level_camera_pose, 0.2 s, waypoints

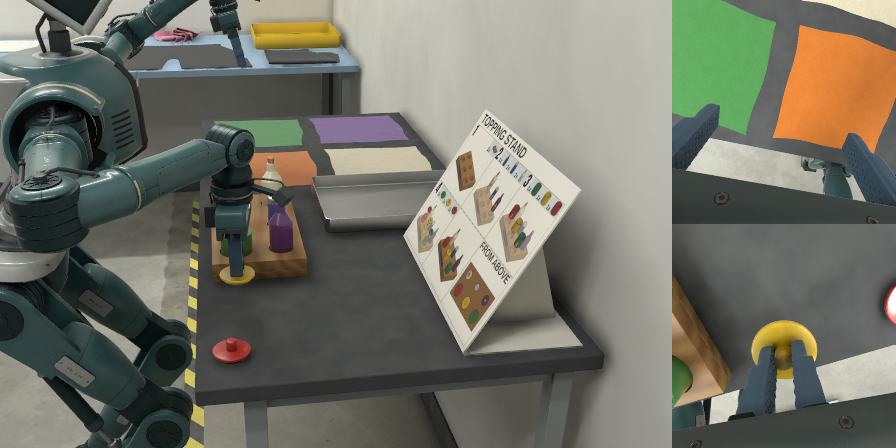R -160 569 1087, 0 100 2, 4 2 -100, 15. L -241 392 1891, 24 97 4, 16 0 -99, 110. Base. Camera 1448, 0 41 91, 100 -1 0
R460642522500600502504502400015 L440598723524597504516500401110 B500500500

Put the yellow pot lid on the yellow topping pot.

R459631525500600500505500400000
